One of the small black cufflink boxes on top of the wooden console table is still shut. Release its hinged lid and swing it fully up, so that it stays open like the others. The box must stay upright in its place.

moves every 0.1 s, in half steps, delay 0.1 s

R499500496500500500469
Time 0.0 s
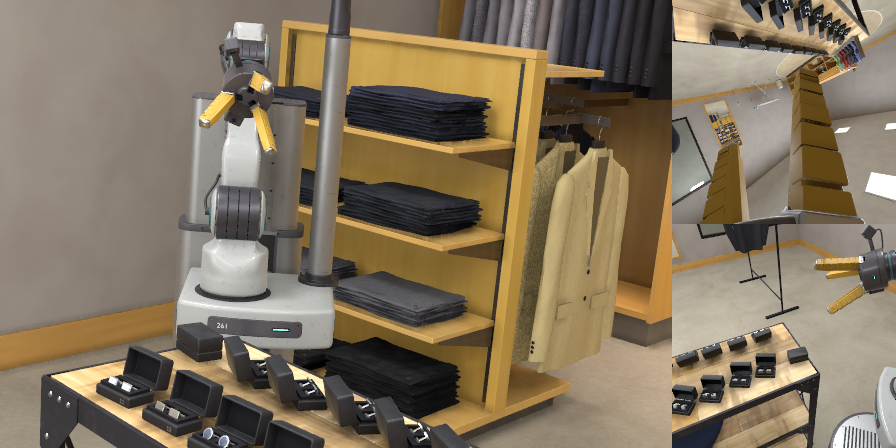C513 R470561697508537407599488504101e459540819

R496508495504504492500
R495518493509508484500
R491532488515516471500
R490544485519522459500
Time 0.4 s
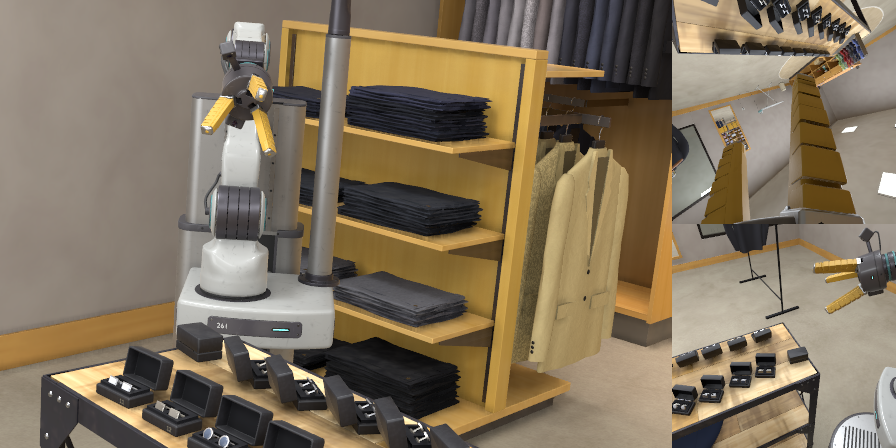C513 R469563696507540409598480499090e460540818

R487552483521528454500
R486554484522530451500
R486554484521532454500
R486552484521534454500
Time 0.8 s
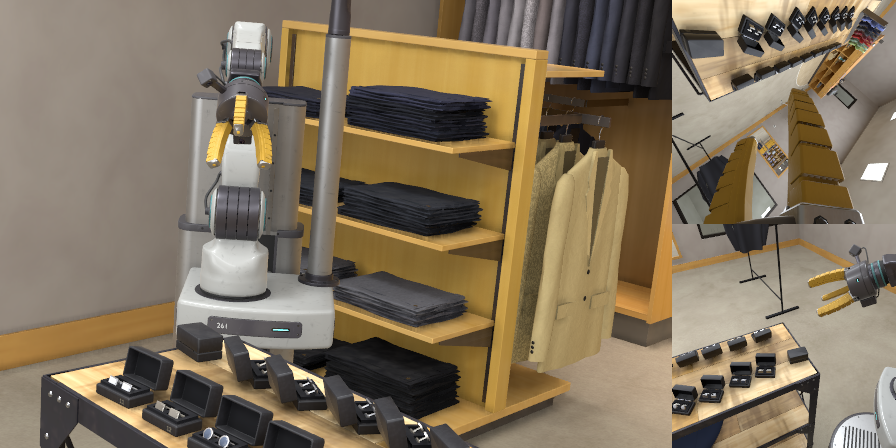C513 R467574693504552415583450474071e461537812

R486552484521536454500
R486552484522538456500
R486552484521538458500
R486552484519540459500
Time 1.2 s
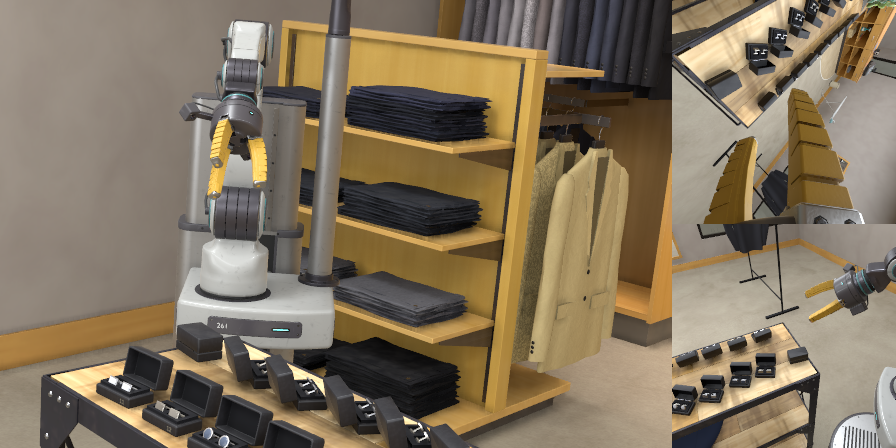C513 R465585690502564423551433446071e462535803

R486552484519542459500
R487552483520542461500
R486552484520544463500
R486552486518546463500
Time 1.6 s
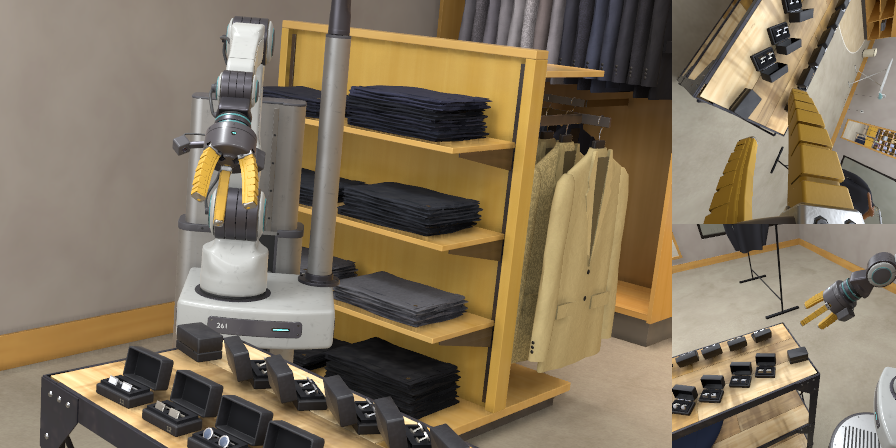C513 R462596687500574433511433426071e462533793

R486550486517546466500
R486550486517548466500
R486552486518550468500
R488552485519550470500
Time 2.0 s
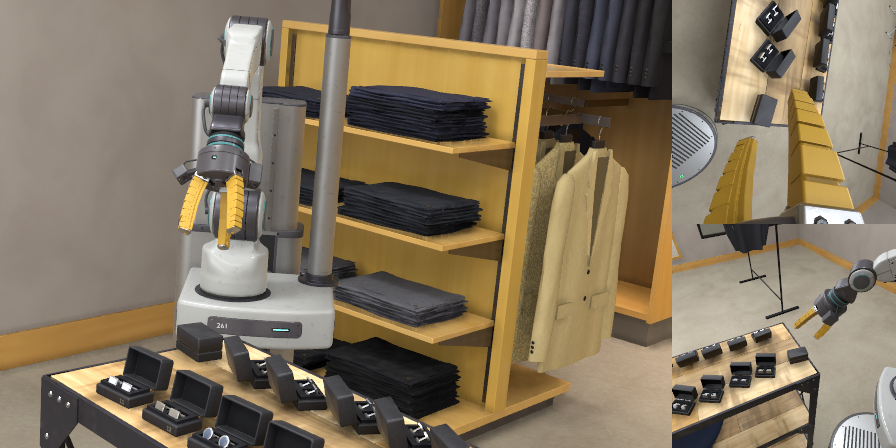C513 R460607684498583444467446422071e462532781

R488552485519550471500
R486552486517552472500
R486550486516552475500
R486550486517552477500
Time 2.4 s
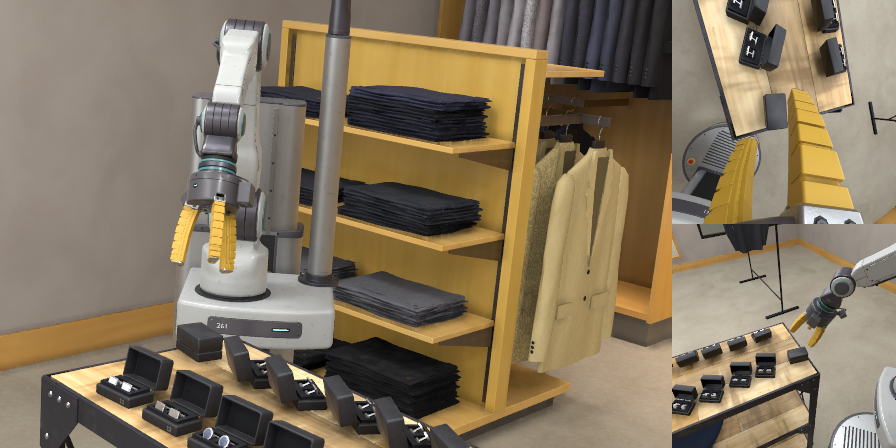C513 R457619681498590456430467436071e462533768

R486550486518554478500
R486552486518556478500
R489544487515548484500
R492534490512536487500
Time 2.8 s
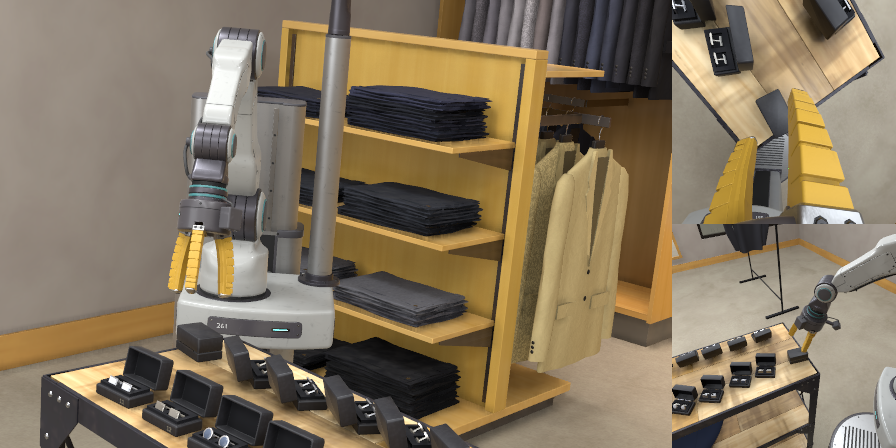C513 R455629678498595470407487467071e460537755

R494520496506524493500
hold
hold
hold
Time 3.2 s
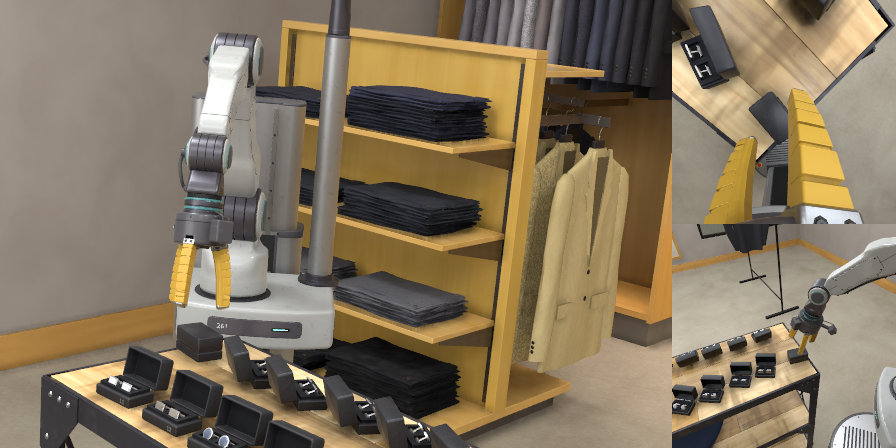C513 R454633677498597474402492480071e460539749

R499518503500500500500
R498536505502502499500
R498552505
R499554503500502500500
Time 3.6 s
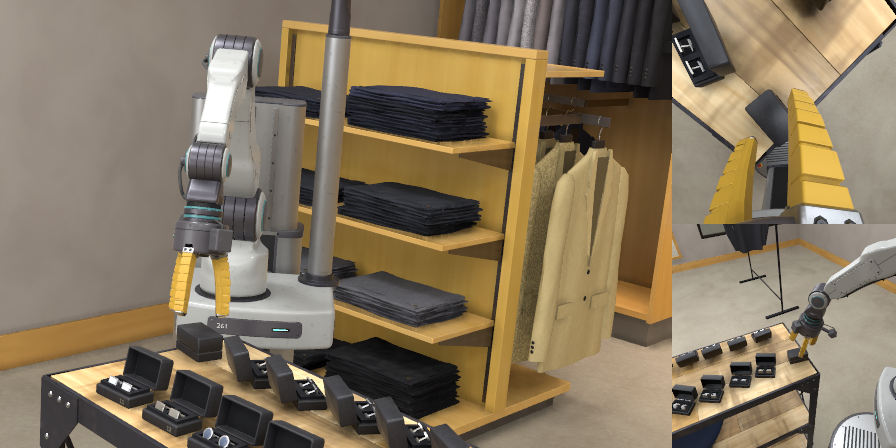C513 R454638678498597475402493481071e460540747

R499546503
R498530501
R498514501
hold
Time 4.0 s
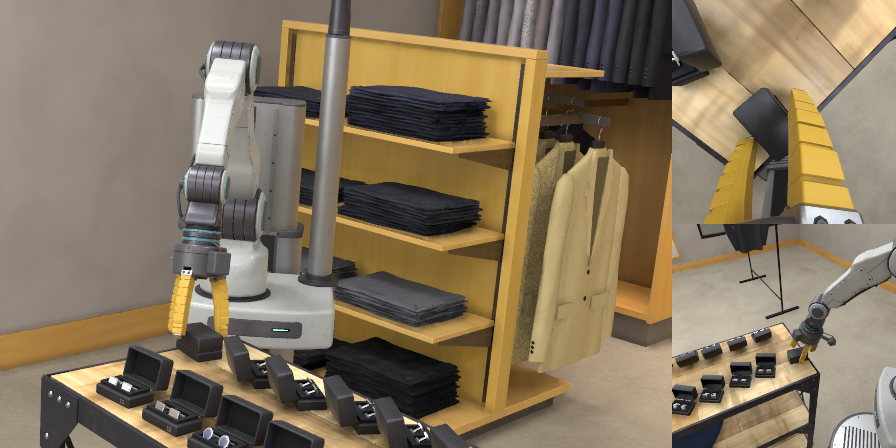C513 R454647678498597475402493481071e459542742

hold
R500500500500500500472
hold
hold
hold
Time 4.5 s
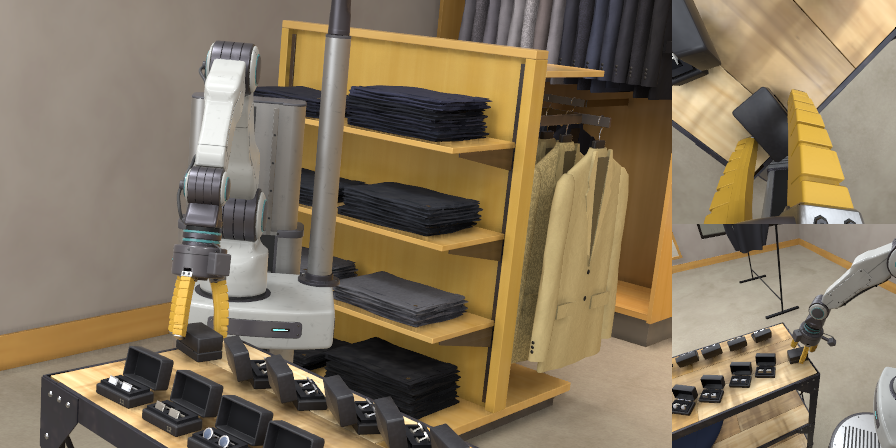C513 R454647678498597474402493481066e459542742

hold
hold
hold
hold
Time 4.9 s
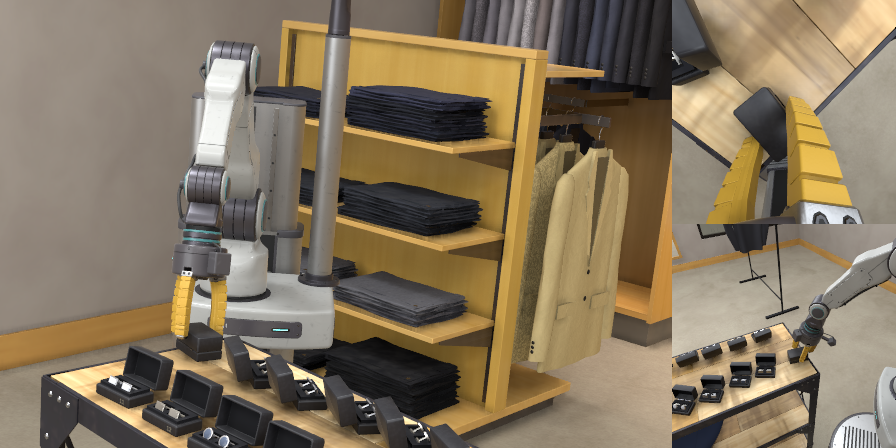C513 R454647678498597474402493481054e459542742

hold
R497504499
R497506499
R497506499506502500500
R498502501515502499500
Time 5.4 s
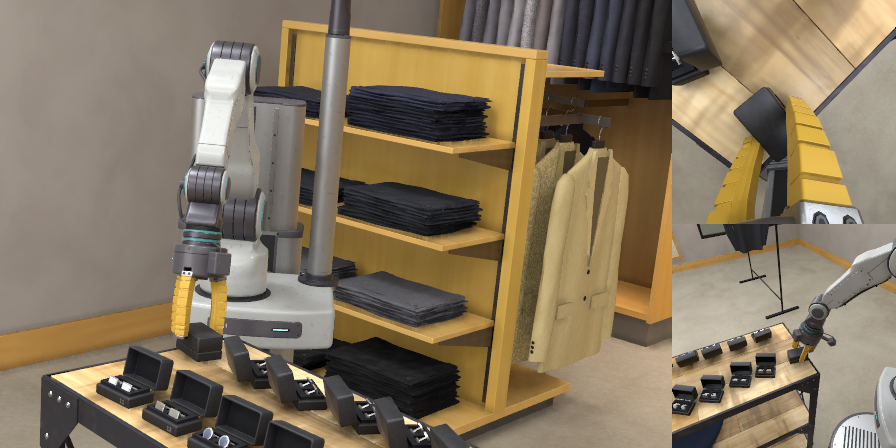C513 R454647678498597474402493481054e459542742

R498500501521502499500
R498498501523502498500
R499498503523502498500
R501498502525502497500
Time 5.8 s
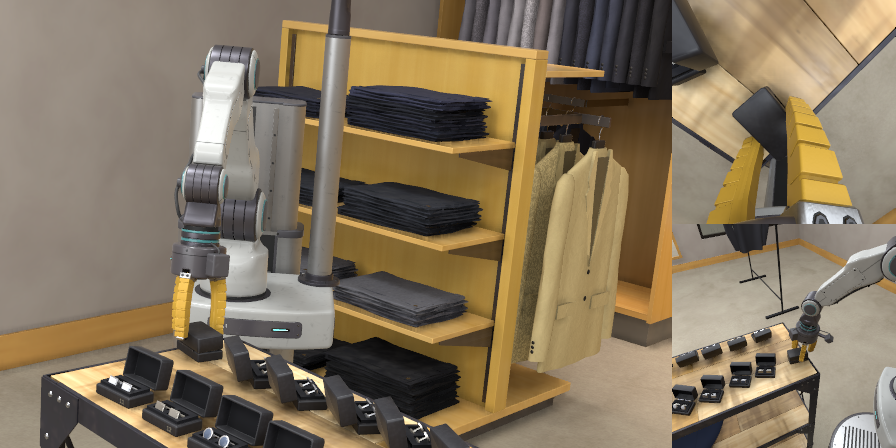C513 R454646678499599487402496482054e459544738

R501496502527500498500
R500496500529498498500
R497496499531498497500
R497496499531498497500
